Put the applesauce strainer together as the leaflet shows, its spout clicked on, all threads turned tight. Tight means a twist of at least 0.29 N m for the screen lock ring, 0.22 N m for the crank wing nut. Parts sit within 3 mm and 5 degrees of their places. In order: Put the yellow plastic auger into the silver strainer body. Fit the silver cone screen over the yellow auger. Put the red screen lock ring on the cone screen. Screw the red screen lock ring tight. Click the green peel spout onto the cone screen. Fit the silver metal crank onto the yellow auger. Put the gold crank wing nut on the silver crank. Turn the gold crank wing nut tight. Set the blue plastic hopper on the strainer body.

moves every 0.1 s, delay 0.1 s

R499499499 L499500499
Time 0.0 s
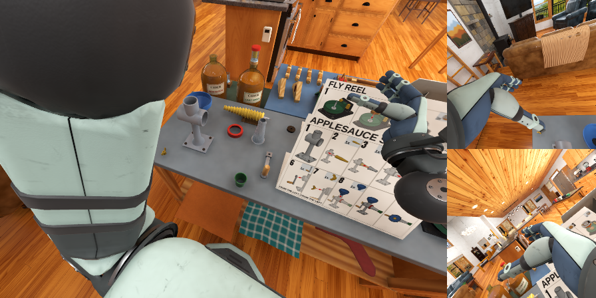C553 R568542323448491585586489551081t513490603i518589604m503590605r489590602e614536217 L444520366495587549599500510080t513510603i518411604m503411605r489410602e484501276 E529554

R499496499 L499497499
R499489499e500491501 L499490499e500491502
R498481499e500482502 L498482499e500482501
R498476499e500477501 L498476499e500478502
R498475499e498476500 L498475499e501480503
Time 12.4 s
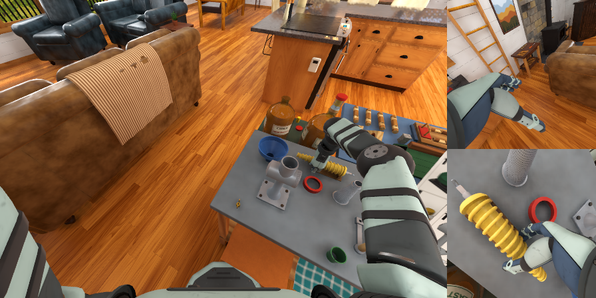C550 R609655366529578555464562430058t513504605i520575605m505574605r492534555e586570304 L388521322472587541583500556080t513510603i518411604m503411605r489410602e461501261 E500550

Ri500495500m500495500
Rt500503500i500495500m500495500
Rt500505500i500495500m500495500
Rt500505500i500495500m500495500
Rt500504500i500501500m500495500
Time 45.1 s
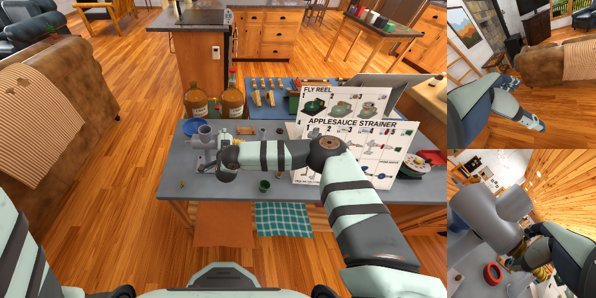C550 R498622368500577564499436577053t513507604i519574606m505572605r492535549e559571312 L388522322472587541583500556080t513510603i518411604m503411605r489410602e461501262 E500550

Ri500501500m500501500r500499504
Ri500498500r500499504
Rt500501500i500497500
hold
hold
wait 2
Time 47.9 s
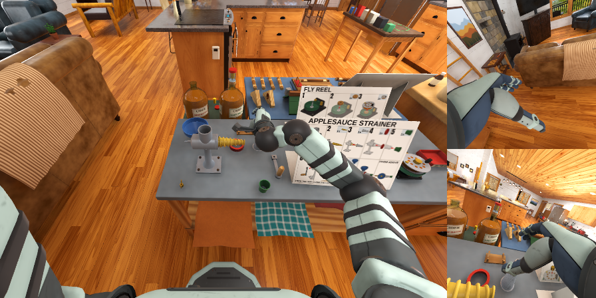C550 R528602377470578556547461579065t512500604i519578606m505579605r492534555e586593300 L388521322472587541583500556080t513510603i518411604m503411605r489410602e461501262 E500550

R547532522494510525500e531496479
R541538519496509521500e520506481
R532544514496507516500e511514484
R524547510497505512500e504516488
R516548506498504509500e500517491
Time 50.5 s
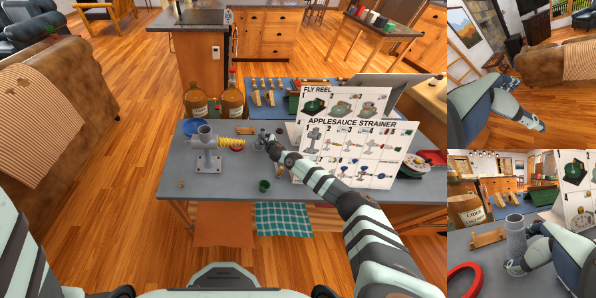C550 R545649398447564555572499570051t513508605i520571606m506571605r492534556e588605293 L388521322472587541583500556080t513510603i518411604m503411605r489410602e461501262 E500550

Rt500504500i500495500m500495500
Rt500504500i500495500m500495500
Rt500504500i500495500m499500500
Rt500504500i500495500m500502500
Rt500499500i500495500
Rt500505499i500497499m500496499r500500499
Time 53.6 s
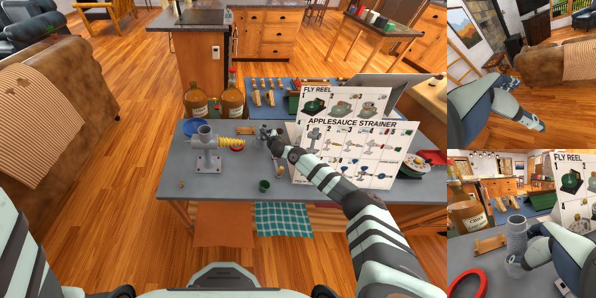C550 R545641397446563556572500570035t513516604i520562605m505564605r492536547e591603291 L388521322472587541583500556080t513510603i518411604m503411605r489410602e461501261 E500550

R507493469501502525500
R505491469498503531500
R502491472495504535500
R499491475491505535500e517493485
R497492478488505533500e516488489
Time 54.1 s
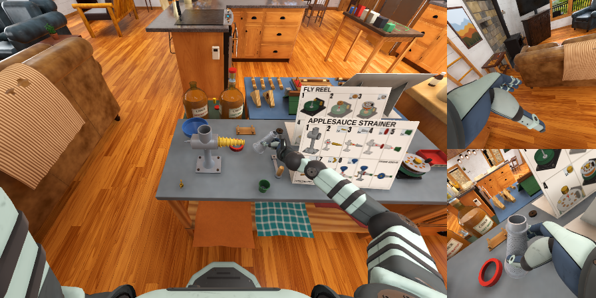C550 R547637383425533558567535566035t513516604i520562605m505564605r492536547e603605278 L388521322472587541583500556080t513510603i518411604m503411605r489410602e461501262 E500550

R496491481487505530500e512490492
R495491482485505529500e510489495
R495489484484506527500
R494488485483506525500e506489499
R493489486482507523500e504488502
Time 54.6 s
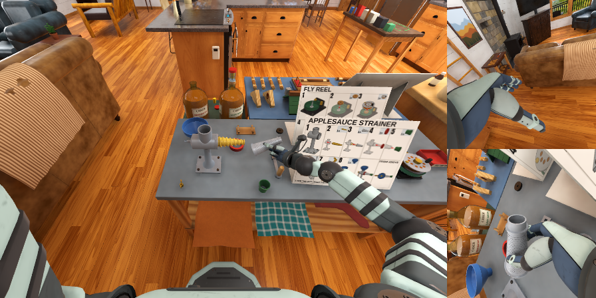C550 R545631373421504561539581544035t513516604i520562605m505564605r492536547e610599274 L388521322472587541583500556080t513510603i518411604m503411605r489410602e461501262 E500550

R493487489481507522500
R491486492480507520500
R491484495481507517500e498488511
R492486498486506512500e497488512
R494489500491504507500
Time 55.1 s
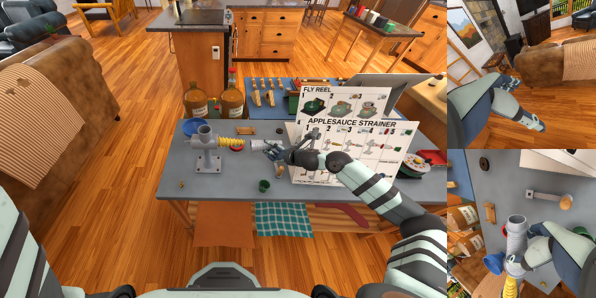C550 R542625368429499571507599509035t513516604i520562605m505564605r492536547e611593276 L388521322472587541583500556080t513510603i518411604m503411605r489410602e461501262 E500550

R496494500495502504500
hold
hold
hold
R494500499
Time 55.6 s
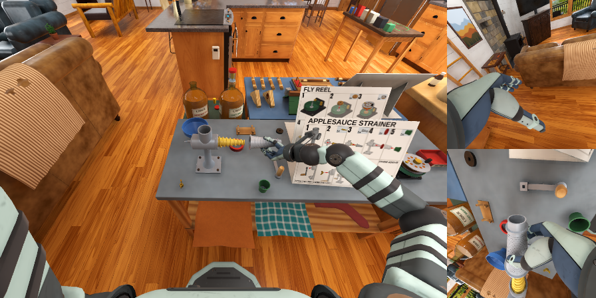C550 R540623368432500573500600500035t513516604i520562605m505564605r492536547e610592278 L388521322472587541583500556080t513510603i518411604m503411605r489410602e461501262 E500550

R488500500500499500500
R484500500
R483500500
R483499499
R483498499m500484494r500501500
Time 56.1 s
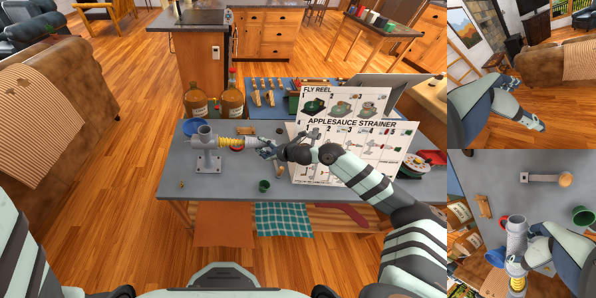C550 R534623369432500573500600499035t513516604i520562605m505564605r492536547e608593281 L388522322472587541583500556080t513510603i518411604m503411605r489410602e461501262 E500550

R483499499
R483499499
R482499499
R480499499
R477498498e486507511
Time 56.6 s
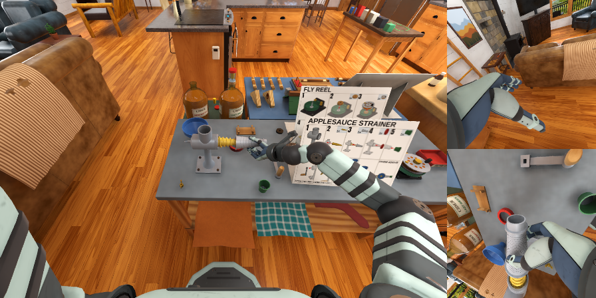C550 R525623369432500573500600499034t513516604i520562605m506564605r492537547e604594285 L388521322472587541583500556080t513510603i518411604m503411605r489410602e461501262 E500550

R474497498
R472498498
R474497499
R479498498
R485498498
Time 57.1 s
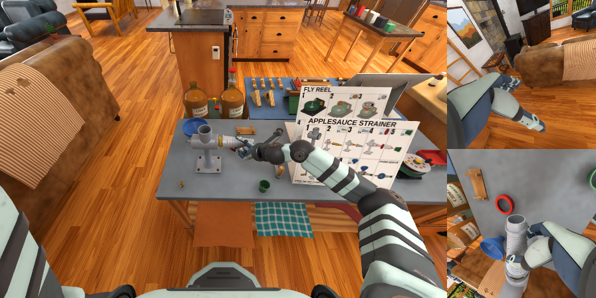C550 R512622368432500573500600500034t513516604i520562605m506564605r492537547e596597291 L388521322472587541583500556080t513510603i518411604m503411605r489410602e461501262 E500550

R490498499
R493498499
R496499499
hold
hold
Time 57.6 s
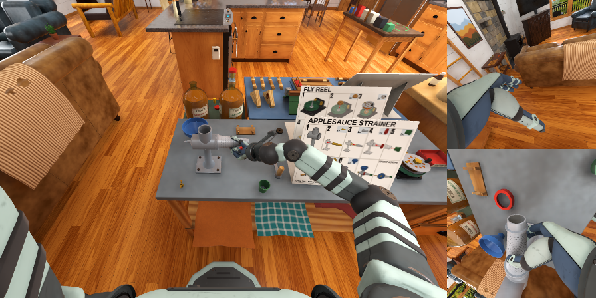C550 R507622368432500573500600500034t514516604i521562605m506564604r492537547e592597294 L388521322472587541583500556080t513510603i518411604m503411605r489410602e461501262 E500550

hold
Rt503523494i498488498m499488497
Rt501508499i499496499m500496499
Rt499500500i500501500m500501500
Rt499500500
Rt499500500
Rt499500500i500501500m500501500
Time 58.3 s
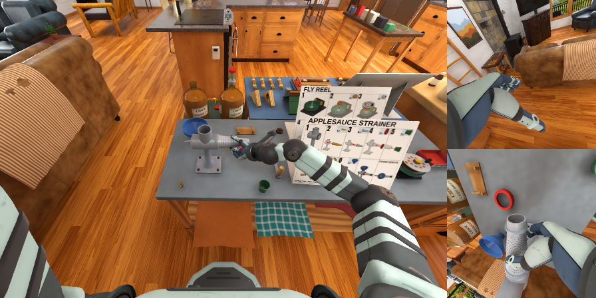C550 R507622368432500573500600500039t514514605i521564605m507566605r492537547e592597294 L388521322472587541583500556080t513510603i518411604m503411605r489410602e461501262 E500550

Rt500498500i500503500m500502500
Rt499492499i500507500m500507500r500499502
Rt499490500i499511500m499511500r500499504
Rt499491500m499511500r500499504
R500500499500500499500i499504500m499505500r500499504
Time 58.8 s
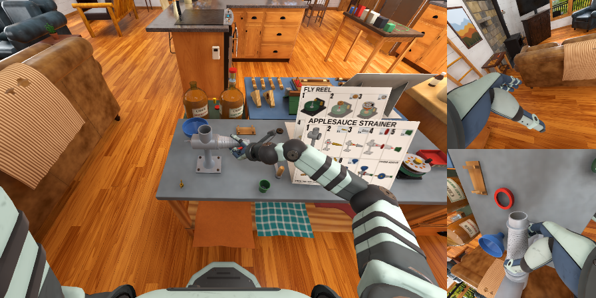C550 R507622368432500573500600500056t513506604i520574605m506576605r492535550e592597294 L388521322472587541583500556080t513510603i518411604m503411605r489410602e461501262 E500550

Rt500498500m499500500r500499504
Rm500497500
Rr500499502
R500499498t500501500
hold
hold
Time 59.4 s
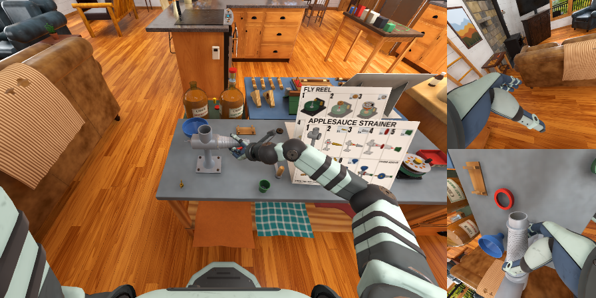C550 R507622368431501573501600499061t513502604i520576605m506576605r492534555e592597294 L388521322472587541583500556080t513510603i518411604m503411605r489410602e461501262 E500550

hold
R502499497
R507499492
R512499486
R517499481
R518499480e518502483
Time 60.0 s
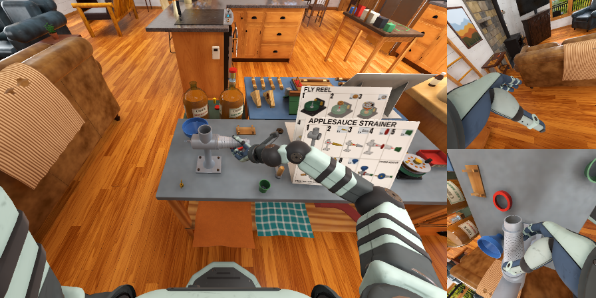C550 R510622365432501573501600499060t513503604i520576605m506576605r492534555e596596292 L388521322472587541583500556080t513510603i518411604m503411605r489410602e461501262 E500550

R511499487
hold
hold
hold
hold
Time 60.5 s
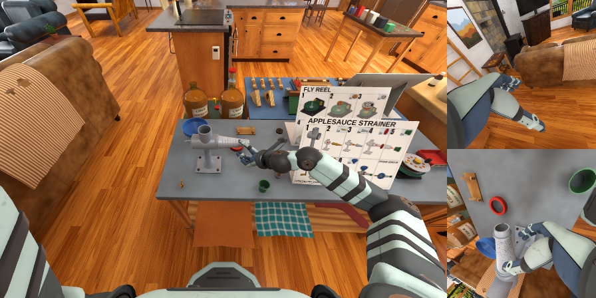C550 R515622360432501573501600499060t513503604i520576605m506576605r492534555e600597287 L388521322472587541583500556080t513510603i518411604m503411605r489410602e461501262 E500550

R500499498
R502499496501499500500
R504499492503498498500
R509498487506494495500
R514495482510489490500
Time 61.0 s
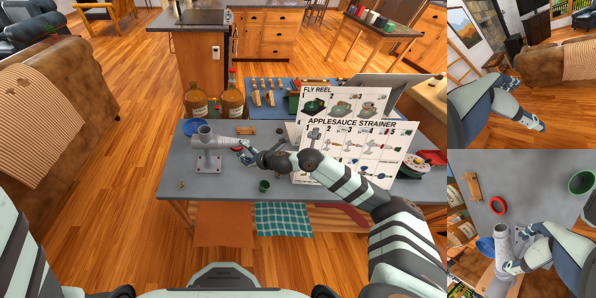C550 R516622359430500572502600501060t513503604i520576605m506576605r492534555e602597286 L388521322472587541583500556080t513510603i518411604m503411605r489410602e461501262 E500550

R518490482514483486500
R518486486516478483500
R517483491518476481500
R516481495519474480500
R514481498519474480500e507487495
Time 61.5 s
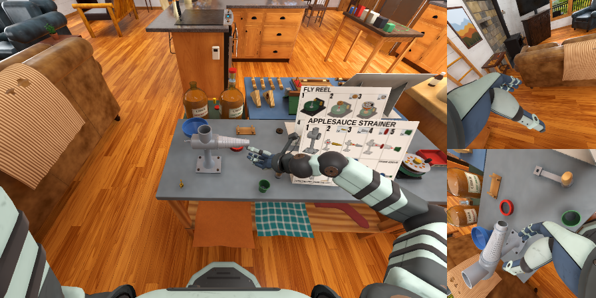C550 R524617351412506546522592531060t513503604i520576605m506576605r492534555e612589278 L388521322472587541583500556080t513510603i518411604m503411605r489410602e461501262 E500550

R513480499519473481500
R513479500520473481500
R512478502521473482500
R511478503521473483500
R510478504520473484500
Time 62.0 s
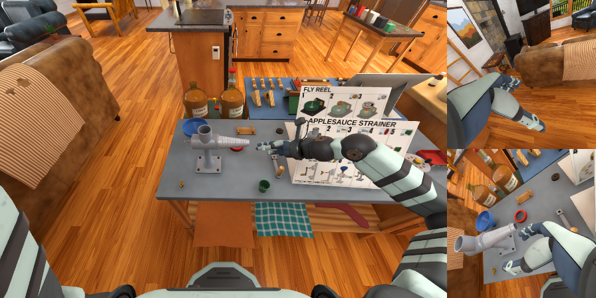C550 R531607349405530506524563574060t513503604i520576605m506576605r492534555e615580276 L388521322472587541583500556080t513510603i518411604m503411605r489410602e461501262 E500550

R509478505521473485500
R508478506522474486500
R507479507521475487500e492489515
R506479509521475487500
R505480512520476489500
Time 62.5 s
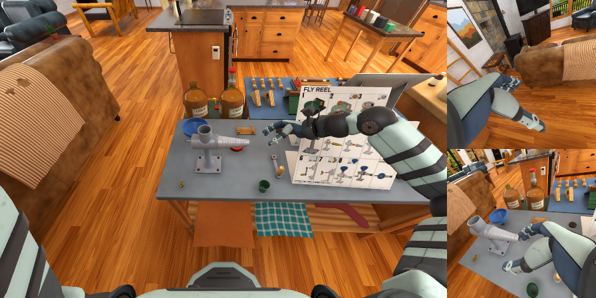C550 R537598352419555481498529596060t513503604i520576605m506576605r492534555e612573281 L388521322472587541583500556080t513510603i518411604m503411605r489410602e461501262 E500550

R503482515519477490500
R501486515515482492500
R499491513509488495500
R499496507504494497500
R499498502502498499500
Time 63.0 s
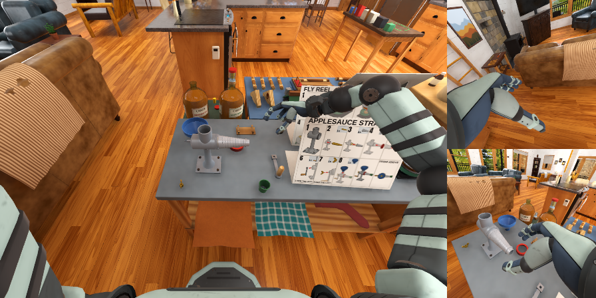C550 R540589360440575474461501592060t513503604i520576605m506576605r492534555e605565290 L388521322472587541583500556080t513510603i518411604m503411605r489410602e461501262 E500550

hold
R499499499500500500500
R499499499
hold
hold
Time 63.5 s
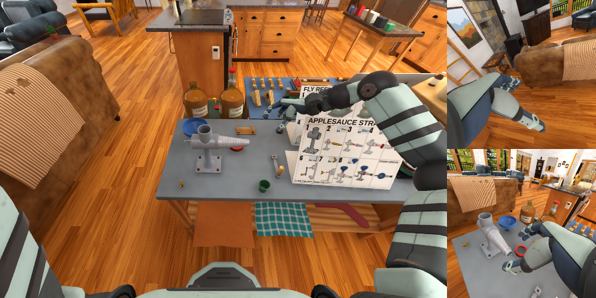C550 R540589361441576474459500591060t513503604i520576605m506576605r492534555e604564291 L388521322472587541583500556080t513510603i518411604m503411605r489410602e461501262 E500550

hold
R499500498
hold
hold
hold
B503500505
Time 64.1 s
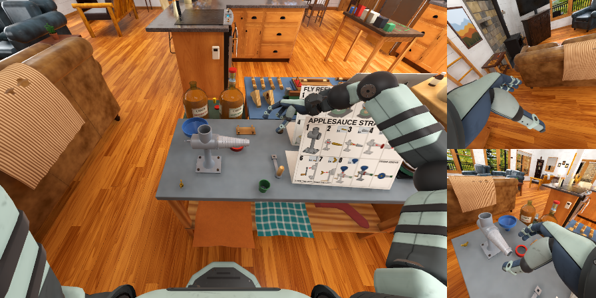C550 R540589361441576474459500591060t513503604i520576605m506576605r492534555e604564291 L388521322472587541583500556080t513510603i518411604m503411605r489410602e461501262 E500550

B512499519
R498500500 B523499537
B531500551
B534500554
B531499549
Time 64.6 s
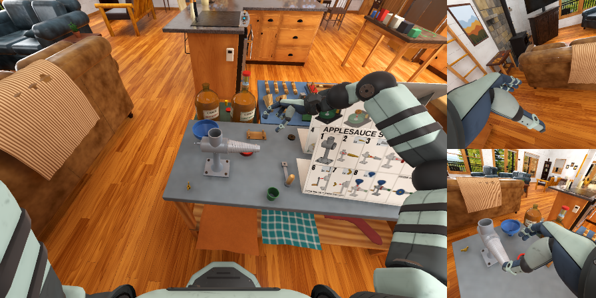C549 R539589362441576474459500591060t513503604i520576605m506576605r492534555e603564293 L388521323472587541583500556080t513510603i518411604m503411605r489410602e460501264 E500550

B521499534
B509500516
hold
hold
hold
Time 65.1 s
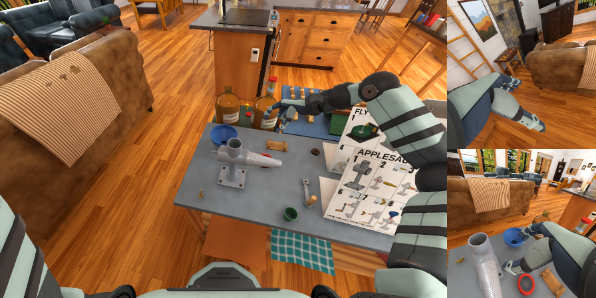C550 R540589359441576474459500591060t513503604i520576605m506576605r492534555e605564289 L388521321472587541583500556080t513510603i518411604m503411605r489410602e461500260 E500550

hold
hold
hold
hold
hold
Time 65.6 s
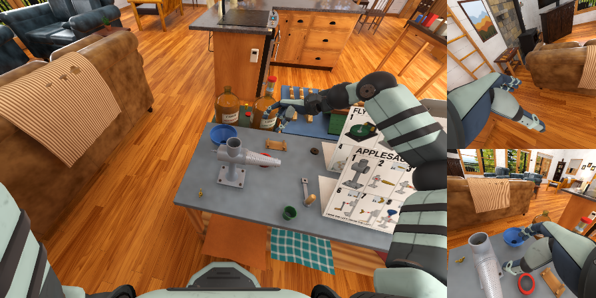C550 R540589361441576473459501591060t513503604i520576605m506576605r492534555e604564290 L388522322472587540583501556080t513510603i518411604m503411605r489410602e461501261 E500550

hold
R500505504498500499500t500498500i500502500m500501500
R501513511497501497500t500495500i500505500m500505500
R504523516496502496500t500492500i500508500m500508500
R509532518494502495500t500490499i500507500m500510500
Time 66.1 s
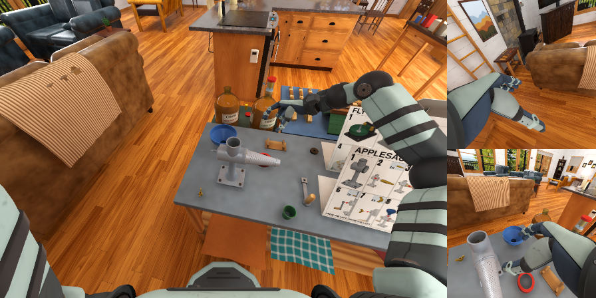C550 R540591363442577472460503592064t513501605i520578605m506578605r492534555e602563293 L388521322472587541583500556080t513510603i518411604m503411605r489410602e461501262 E500550

R514540517495501496500t500491499i500506500m499509501
R517545514497501497500i500505499m499505500
R518548511m500502500
R517547509
R516546507502500500500
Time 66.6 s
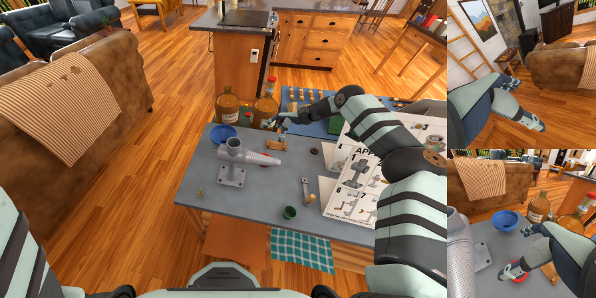C550 R548613372446578467462512592081t512490603i520588605m505589605r492534555e594567299 L388521322472587541583500556080t513510603i518411604m503411605r489410602e461501262 E500550

R513545505503499501500i500501500e484523509
R511544504503499502500
R507544504504499502500
R504543504505499502500
R501539503505499503500
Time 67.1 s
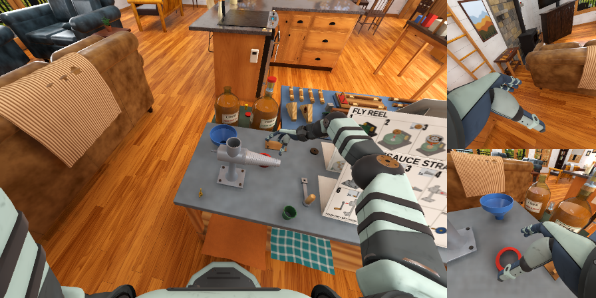C550 R555638376444577470461507592081t512489603i520589604m506589605r492534555e586579303 L388521322472587541583500556080t513510603i518411604m503411605r489410602e461501261 E500550

R499528501504500503500
R498517500503500502500
R498507499
hold
R499499498
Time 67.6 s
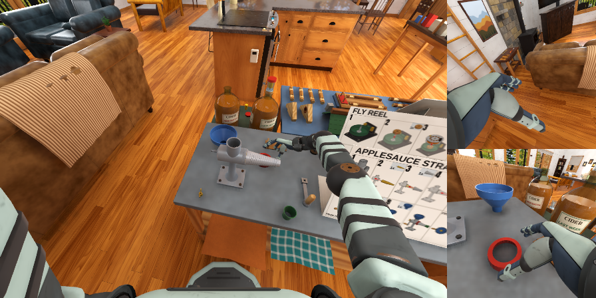C550 R555652378441577474459500591081t512489603i520589604m506589605r492534555e577589305 L388521322472587541583500556080t513510603i518411604m503411605r489410602e461501261 E500550

hold
hold
hold
hold
R499498497
hold
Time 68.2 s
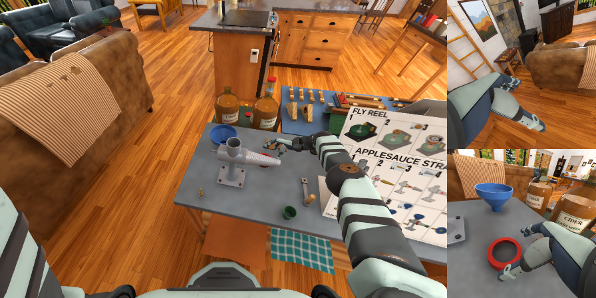C550 R555653378441577474459500591081t512489603i520589604m506589605r492534555e577589305 L388521322472587541583500556080t513510603i518411604m503411605r489410602e461501261 E500550

hold
hold
R497500497
R494504496
R491509494e495507500
R489513493
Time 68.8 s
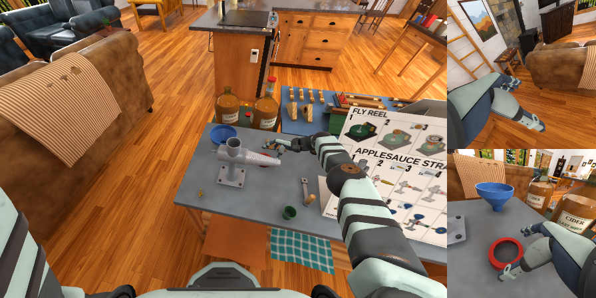C550 R554654377441577474459500591081t512489603i520589604m506589605r492534555e577590305 L388521322472587541583500556080t513510603i518411604m503411605r489410602e461501261 E500550

R488513493
R489511493
R492508494
R495504496
R497501497
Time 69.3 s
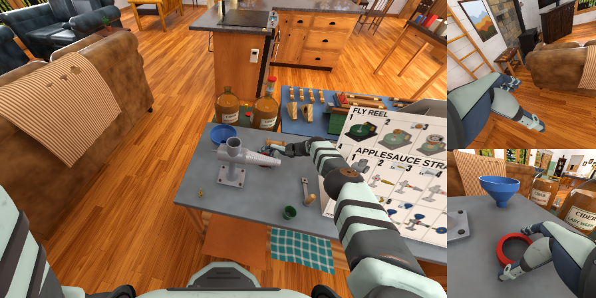C550 R549660375441577474459500591081t512489603i520589604m506589605r492534555e577593304 L388521322472587541583500556080t513510603i518411604m503411605r489410602e461501262 E500550

hold
R499500497r500500501
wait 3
Rt500508501i500497501m500497500
Rt500510501i500495501m500495500
Ri500495501
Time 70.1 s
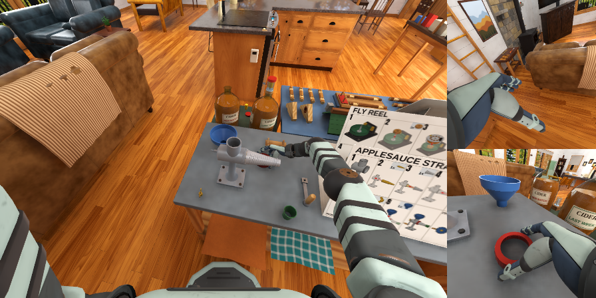C550 R549660375441577474459500591081t513491604i520588605m506589605r492534556e577593304 L388521322472587541583500556080t513510603i518411604m503411605r489410602e461501262 E500550

Ri500499500m499495500
Rt500501501i500504499m499495500
Rm500495500
Rt500503501i500503499m500499500
Rt500515501i500496501m500495500r500500499
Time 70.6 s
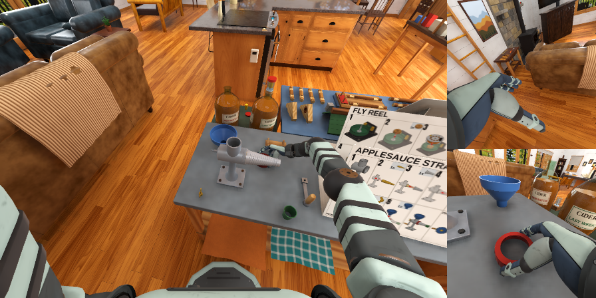C550 R549660375441577474459500591076t513496604i520586605m505583605r492534556e577593304 L388521322472587541583500556080t513510603i518411604m503411605r489410602e461501262 E500550

Rt501526500i499489503m500489500r500500497
Rt501532498i499486503m499484500
Rm499482500r500500497
hold
Rm500482499r500500498
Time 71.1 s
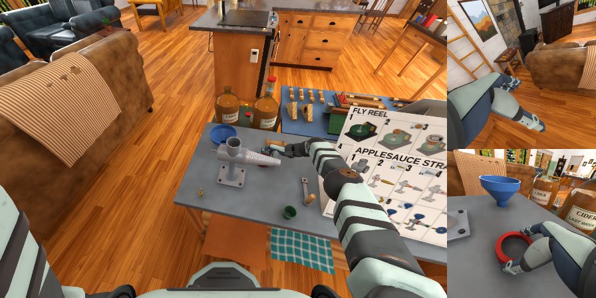C550 R549660375441577474459500591071t513501605i520584606m505584605r492534553e577593304 L388521322472587541583500556080t513510603i518411604m503411605r489410602e461501262 E500550

Rr500500498
hold
Rr500500498
R499497498
R499492498
R499485498r500501499
R499479498
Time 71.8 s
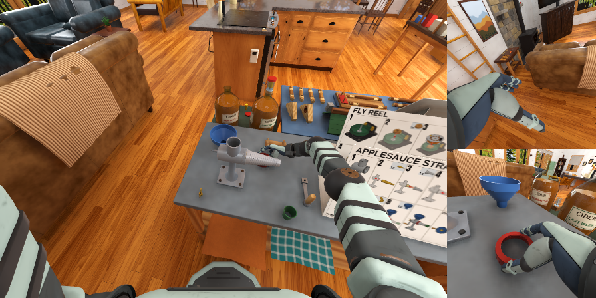C550 R549659375441577474459500591071t513500605i520584606m505583605r492534549e578593303 L388521322472587541583500556080t513510603i518411604m503411605r489410602e461501262 E500550

R499481497
R500489497t500529497r500501499
hold
hold
hold
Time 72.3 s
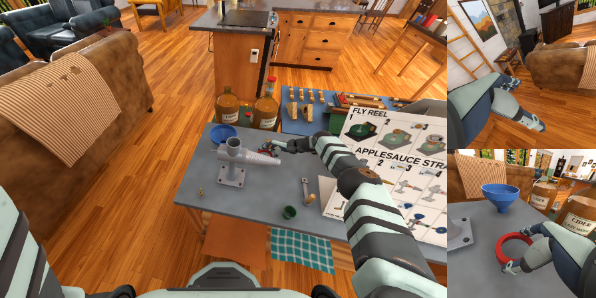C550 R549653375441577474459500591071t512500605i520584606m505583605r492535548e583589302 L388521322472587541583500556080t513510603i518411604m503411605r489410602e461501262 E500550

hold
R503490501497502499500
R507479504493506498500
R512465508489510497500
R516457510484513496500
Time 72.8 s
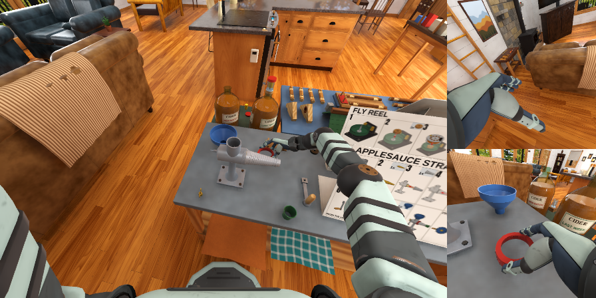C550 R550649376441576473463505593071t512500604i520584606m505583605r492535547e583586303 L388521322472587541583500556080t513510603i518411604m503411605r489410602e461501262 E500550

R515454512482515496500
R513456511483515497500
R511462507484515498500
R509468504484515499500
R507473503485514500500
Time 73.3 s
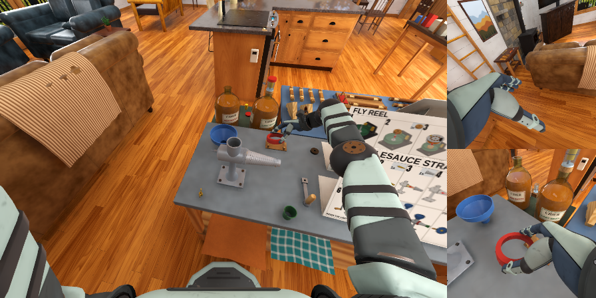C550 R559627382437570466489536593071t512500604i520584606m505583605r492535547e573572309 L388521322472587541583500556080t513510603i518411604m503411605r489410602e461501261 E500550

R506476502486514500500t502530498r500501499
R505478501486515500500
R505479500486515501500e502494498
R503481499486515501500e504494499
R503483498486516501500
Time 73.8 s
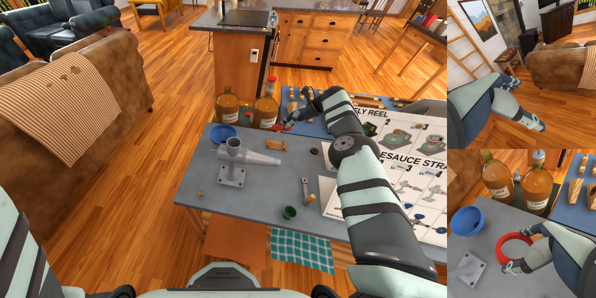C550 R562614385428560466513560579071t512500604i520584606m505583605r492536547e571567309 L388521322472587541583500556080t513510603i518411604m503411605r489410602e461501261 E500550

R503483497486518501500
R503485496485519502500
R502484495483521502500
R503485493480525501500e506493498
R502485492478529501500e509485497
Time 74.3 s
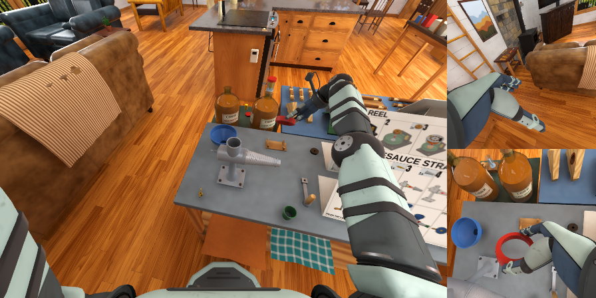C550 R564606385417551476534579551071t512500604i520584606m505583605r492536546e572566309 L388521322472587541583500556080t513510603i518411604m503411605r489410602e461501261 E500550

R502488489476532501500e508478496
R502491487476533501500e505474495
R501496485476533500500e502476494
R500501482476534500500t503530498i498488502e501479495
R500505480477534499500
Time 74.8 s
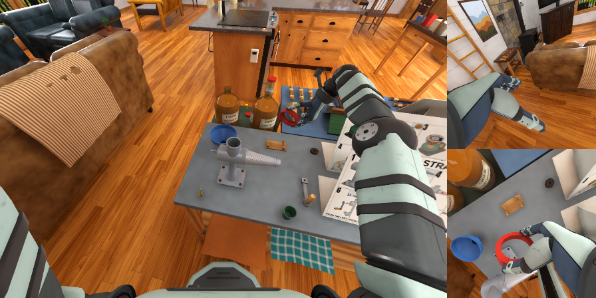C550 R565601382411546506545589488071t512500604i520584606m505583605r492536546e575553306 L388521322472587541583500556080t513510603i518411604m503411605r489410602e461501261 E500550

R500509478478533498500
R499513475478533498500
R498518470478533498500
R498522466478532498500
R497524463481529499500
